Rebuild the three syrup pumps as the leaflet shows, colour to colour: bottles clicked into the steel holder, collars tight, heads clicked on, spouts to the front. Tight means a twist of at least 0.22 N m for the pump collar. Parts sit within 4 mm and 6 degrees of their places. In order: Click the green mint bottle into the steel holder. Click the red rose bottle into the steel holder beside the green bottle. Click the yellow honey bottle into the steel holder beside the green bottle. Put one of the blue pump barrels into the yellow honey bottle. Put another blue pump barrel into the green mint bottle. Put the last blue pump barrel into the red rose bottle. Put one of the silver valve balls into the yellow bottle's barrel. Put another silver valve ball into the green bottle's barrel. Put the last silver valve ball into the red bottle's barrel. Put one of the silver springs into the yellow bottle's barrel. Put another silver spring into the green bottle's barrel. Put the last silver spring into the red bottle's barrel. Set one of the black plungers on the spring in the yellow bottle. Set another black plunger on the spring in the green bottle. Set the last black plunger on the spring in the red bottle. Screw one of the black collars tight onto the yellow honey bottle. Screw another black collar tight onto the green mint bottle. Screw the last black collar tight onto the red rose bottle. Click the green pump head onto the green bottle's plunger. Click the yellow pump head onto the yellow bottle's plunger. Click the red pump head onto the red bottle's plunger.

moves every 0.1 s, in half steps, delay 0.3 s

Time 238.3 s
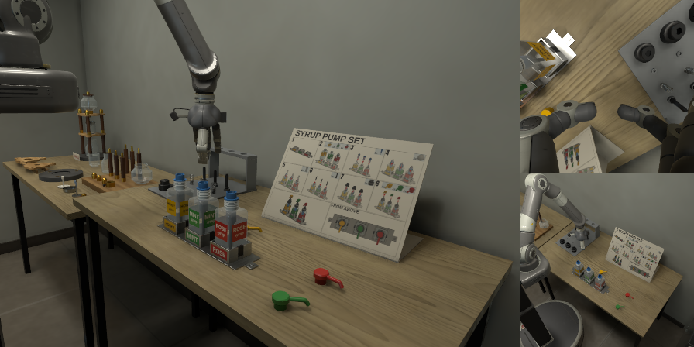C514 R460552520500600501496499600028t500473658i530623658m500525660r470624657e407402503

R466530596
R468528596
R468528596e468550538
R469528594504500500500e468554536
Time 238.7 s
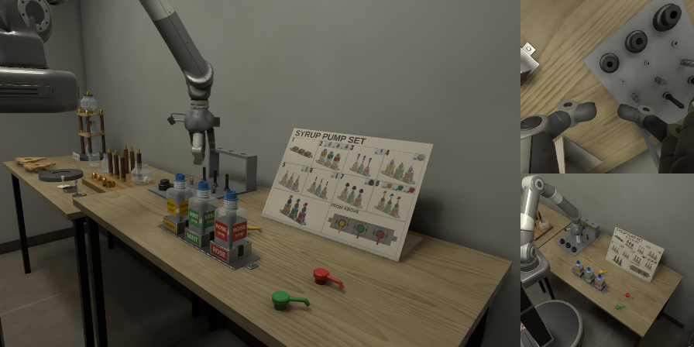C514 R453559542500600502497498600028t500473658i530623658m500525660r470624657e400412513

R469530594
R468530596
R469530592
R473532583
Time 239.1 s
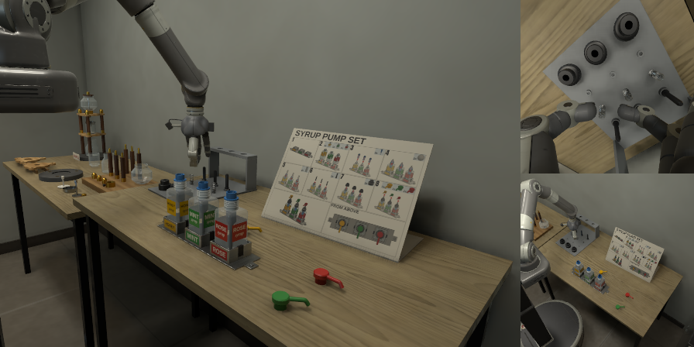C514 R446564561500600503497497600028t500473658i530623658m500525660r470624657e394421519

R481532557
R492528530
R499514510
hold
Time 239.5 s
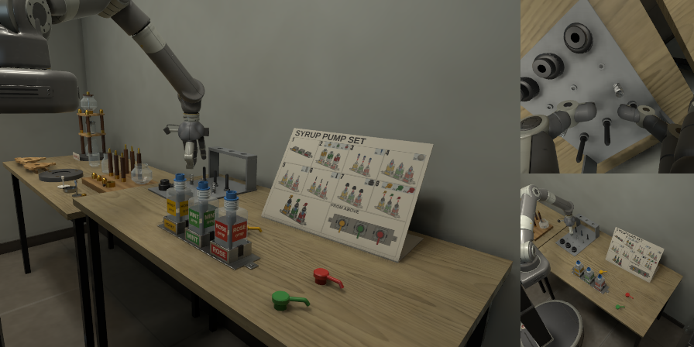C514 R438572582500600503496497600028t500473658i530623658m500525660r470624657e389438527

R500498500
R500500500502500500500
hold
hold
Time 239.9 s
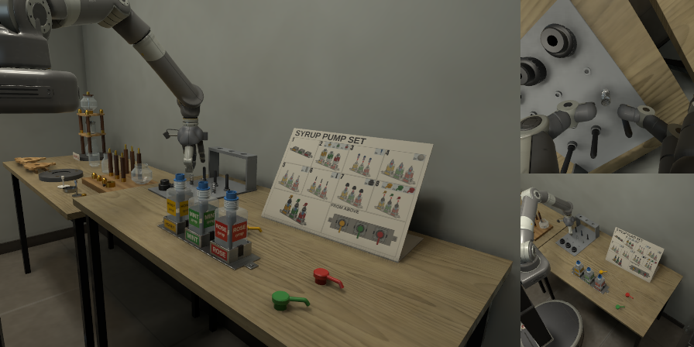C514 R438575585500600504496496600028t500473658i530623658m500525660r470624657e390440527

R500510500
R502522500
R502530500
R502530500e500526506
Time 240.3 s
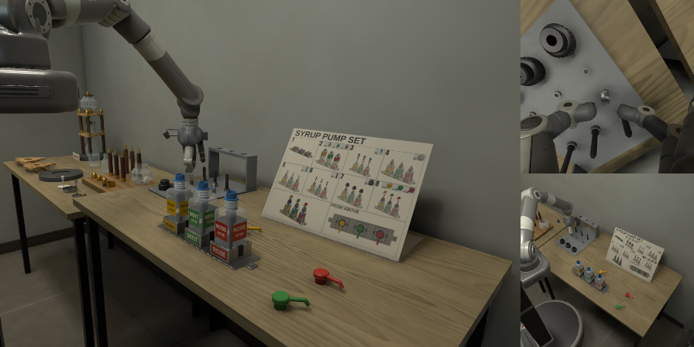C514 R438575585500600504496496600028t500473658i530623658m500525660r470624657e390440527

R500526498
R498520500
R500510500
hold
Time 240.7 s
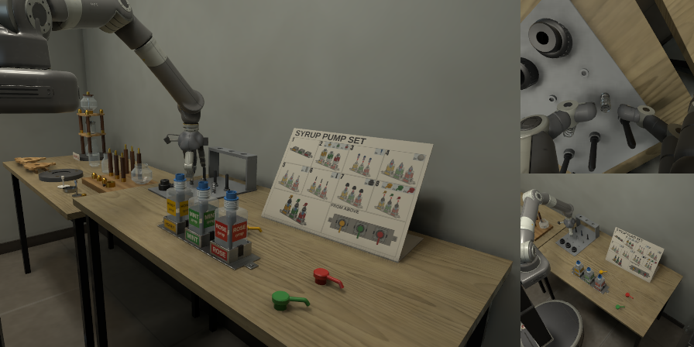C514 R438582585500600504497496600028t500473658i530623658m500525660r470624657e391445528

hold
R500500498
Rt500504500m500496500
R500500500t500505500m500495500
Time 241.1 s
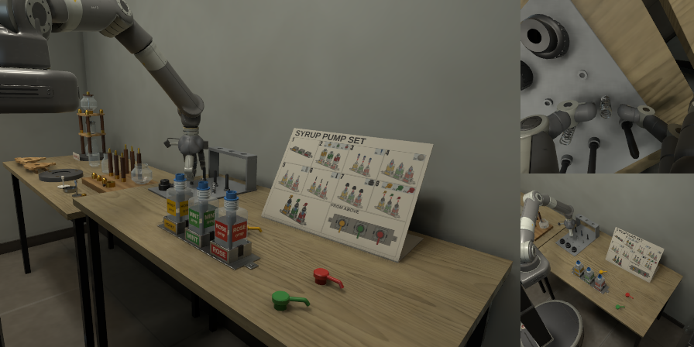C514 R438583585500600504496496600028t500473658i530623658m500525660r470624657e391446528

Rm500495500
Rt500503500m500495500
Rt500503500m500495500
Rt500503500m500495500
Rt500503500m500495500
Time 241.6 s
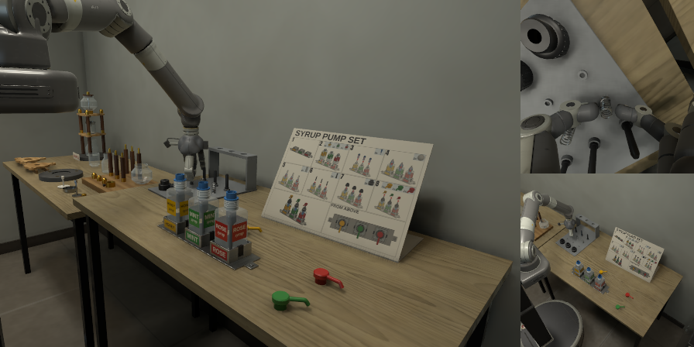C514 R438584585500600504496496600019t500478658i530623658m500520660r470624657e391446529

Rt500499500m500499499
Rt500503498i500499500m500493496r500497503
Rt500507495i500496504m500488492r500493506
Rt500510494i500492506m500484491
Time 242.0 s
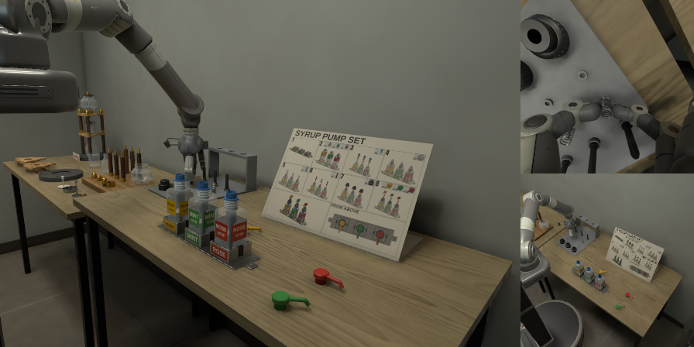C514 R438584585500600504496496600013t500479658i530623658m500516661r470624657e391446528

Ri500492506m500486492r500492506
Rt500510496i500492506m500485493r500492506
Ri500492505r500492506
Ri500492505r500492505
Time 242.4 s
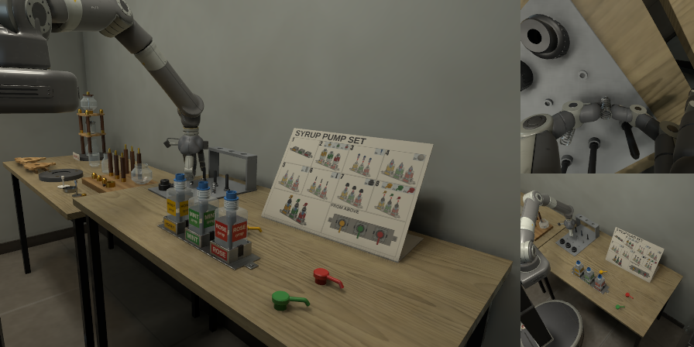C514 R438584585500600504496496600010t500480657i530616664m500514659r470618662e391446529

R500496500i500493504m500484492r500492505
R500482500i500492504m500484491r500492505
R500462496i500493504r500492505
R499442486500504498500i500494503r500493504
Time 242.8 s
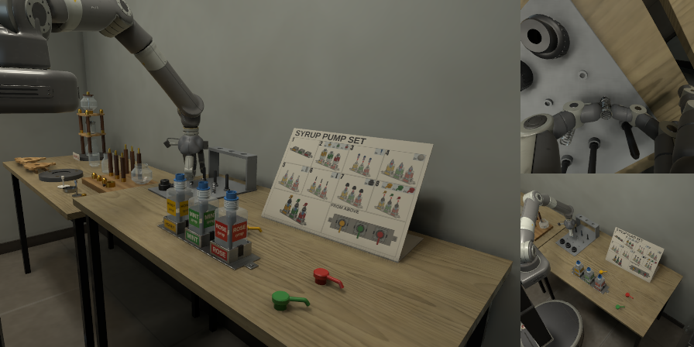C514 R438584585500600504496496600010t500481657i530607670m500514660r470608669e391446528

R498430468496510498500i500494503r500496502
R495432442494518496500
R495442418492522494500e453432479
R492456401492524494500r500498500e453440477
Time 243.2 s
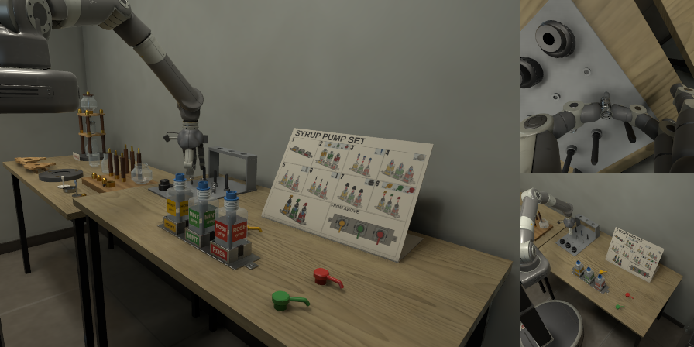C514 R438574583501600504499496600010t500481657i530599675m500514659r470600675e388435526

R492468397492524494500e457448478
R492474393490524493500i500499500r500497501
R494474393490526493500
R496476394492526492500
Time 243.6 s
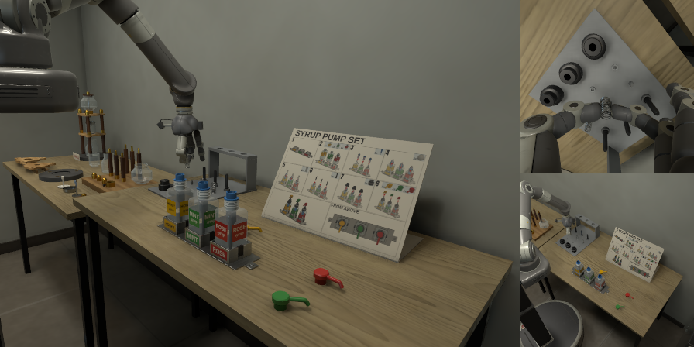C514 R437562564505600500515499599010t500481657i530595676m500514659r470597675e379421521

R500476394492524492500
R504474392492524492500e469470478
R510474394493524490500
R516474395493526490500
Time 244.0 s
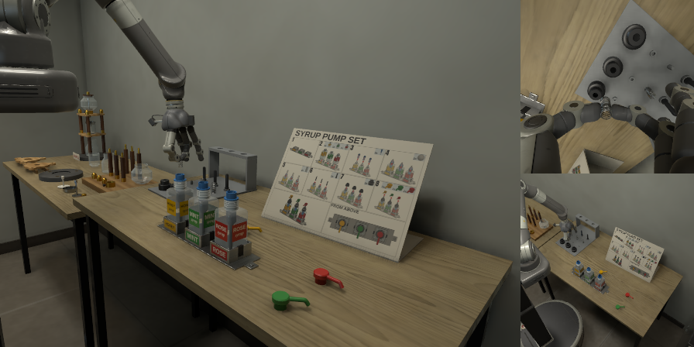C514 R436557541511599494534502594010t500481657i530594676m500514660r470595676e373411515

R522476397495526490500
R526476397495524490500
R530474398495524490500e497486488
R530476398495524490500e501490490
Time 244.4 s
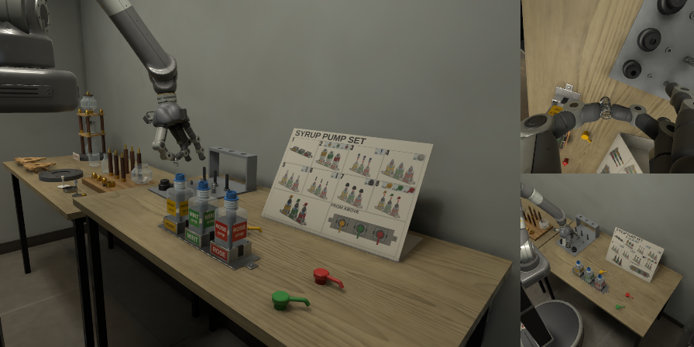C514 R439551517516598488551502586010t500481657i530594676m500514660r470595676e370404509

R530478400495524490500e507490490
R530480402495522488500e513490491
R527484409497520488500e518490495
R520498437498516492500e522500503
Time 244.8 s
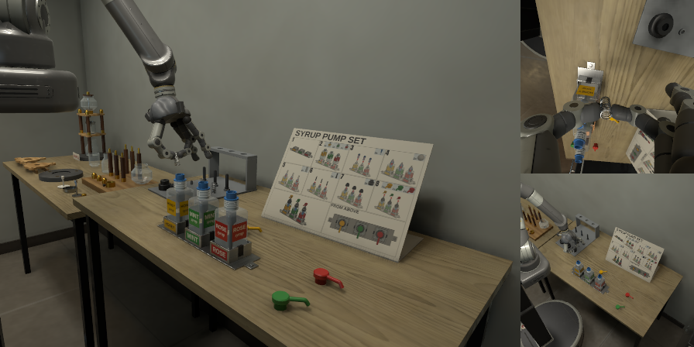C514 R445545495521596482566500575010t500481657i530594676m500514660r470595676e371400506

R510512467498508496500e522508507
R505512488498504498500e510508507
Re500504504
hold
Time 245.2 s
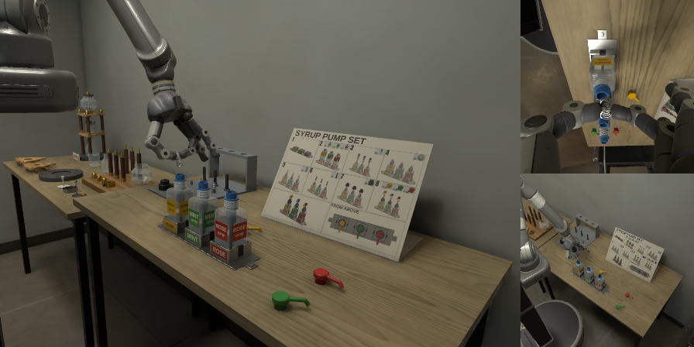C514 R450543479524595478575496566010t500481657i530594676m500514660r470595676e376398505

R500500498
hold
R498504500
R496508498
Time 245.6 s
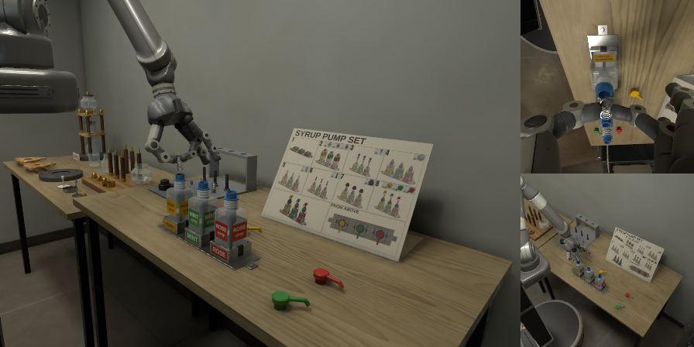C514 R451544477525594477576496565010t500481657i530594676m500514660r470595676e377399506

R498510498
R500510500
R498508500
R498506502
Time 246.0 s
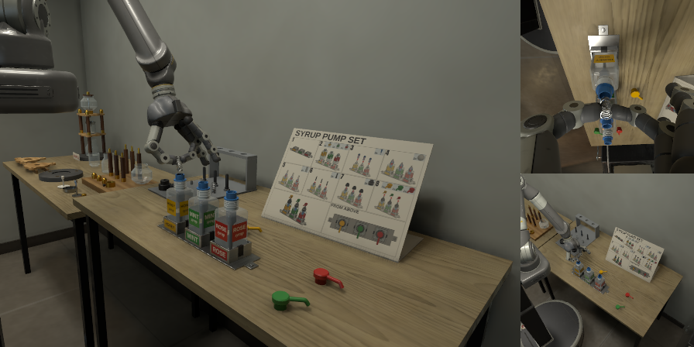C514 R450546477525594477576496565010t500481657i530594676m500514660r470595676e379399506

R498504502
R500504502502500502500
R500504498506500506500
R504506494512500509500
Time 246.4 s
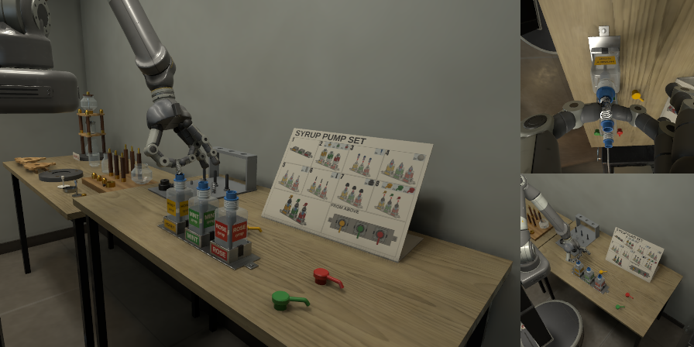C514 R450547477525594477576496565010t500481657i530594676m500514660r470595676e380400506

R506506492517500513500
R506506492519500515500e602460430
R504506494519500515500e590472435
R502508496517500515500
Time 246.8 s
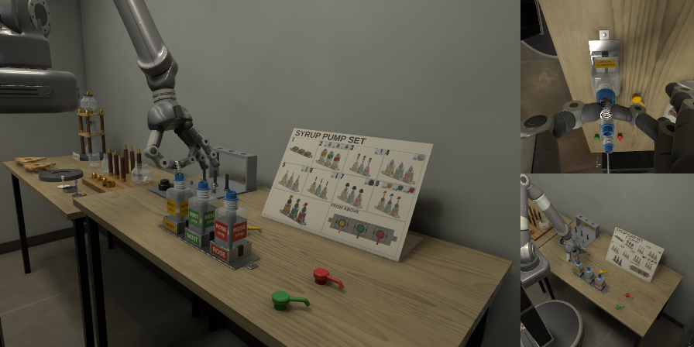C514 R450549477520596483576496565010t500481657i530594676m500514659r470595676e395393498

R502506498515500511500
R502504496512500509500e551490453
R502502498
hold
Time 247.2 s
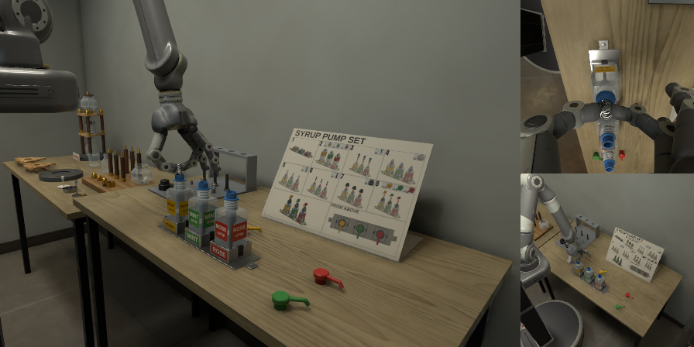C514 R451551476510599495577496564010t500481657i530594676m500514660r470595676e412389486

hold
hold
R500500498502500500500m500485492r500499500
Rt500504498m500492496
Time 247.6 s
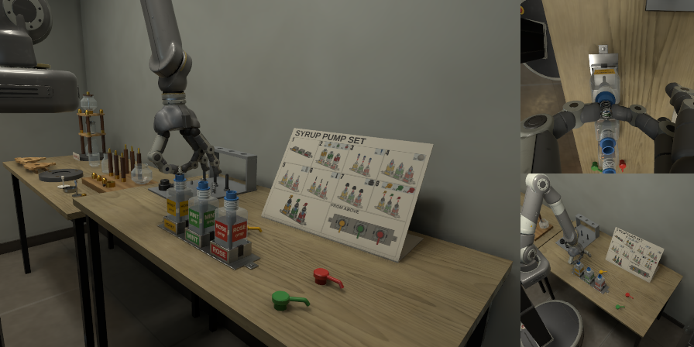C514 R451551476507600499577495564010t500481657i530594676m500514660r470595676e415389483

Rt500499500m500499500r500501500
R500498500t500498500m500501500r500501500
Rt500497500m500503500
Rt500497499m500503499
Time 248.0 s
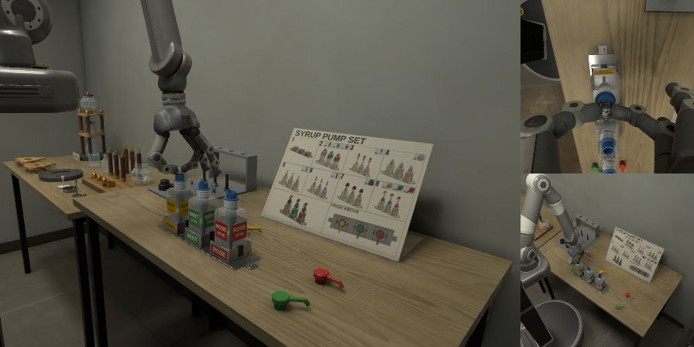C514 R451551476507600500577495564010t500481657i530594676m500514660r470594676e416388482

Rt500492501i500510495m500509499r500509495
Rt500494500i500519489m500508500r500517491
Rt500497501i500520488r500522486
Ri500519487r500517488
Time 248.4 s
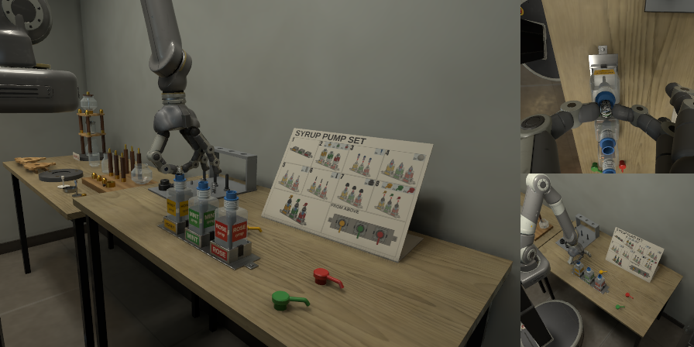C514 R451551476507600500577495564017t500477657i530595676m500517660r470596676e416388482

R500498502i500513491r500512490
R501490510500502500500i500508494r500508494
R503486524500506500500i500504497r500505496
R507498552500516500500
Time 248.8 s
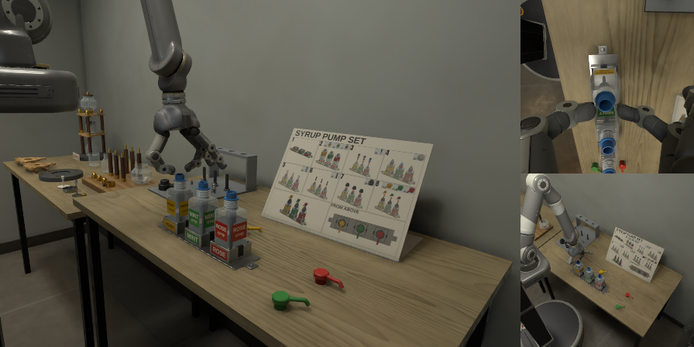C514 R451551476507600500577495564028t500473658i530618662m500524660r470618662e415388482

R513516581500524500500i500502498
R517526597502526502500r500503497
R518528601502526500500
R516530599502528500500i500502498
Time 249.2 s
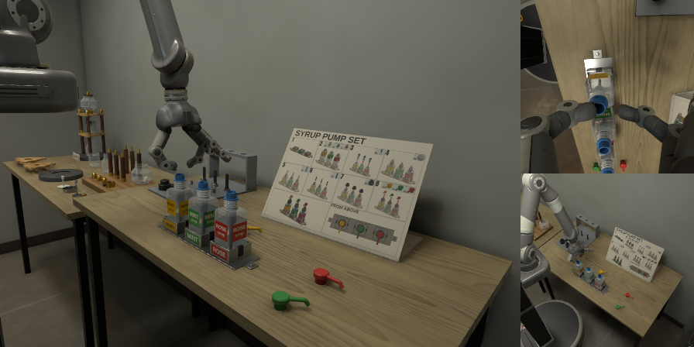C514 R452550484507600500582495557028t500473658i530624658m500525660r470622660e407392492

R516530599502528500500
R516530601502528500500
R516530601504526498500e467566554
R516530599504526498500
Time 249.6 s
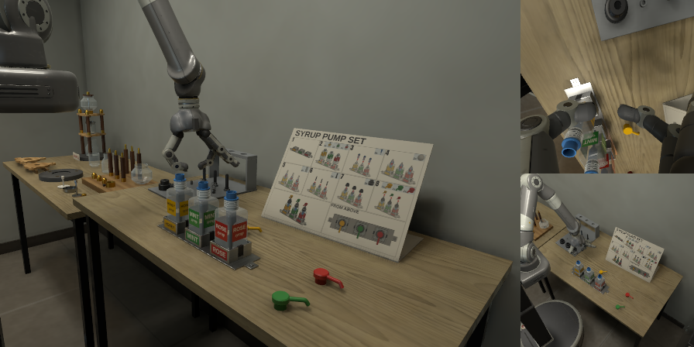C514 R456556507505600499592496538028t500473658i530623659m500525660r470622659e399406509

R516530599504528500500
R518530599504528500500
R516530599502526498500
R515532595502526498500
